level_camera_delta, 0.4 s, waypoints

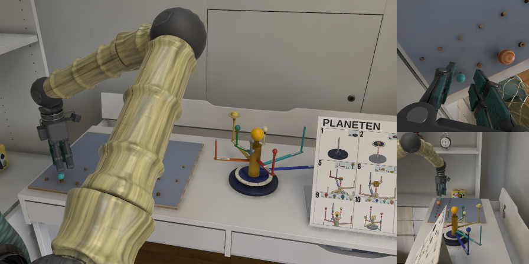R -426 585 931, 1 100 0, 55 0 -83, 36. Camera 669, 0 46 89, 100 0 0

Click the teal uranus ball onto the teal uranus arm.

R500538501
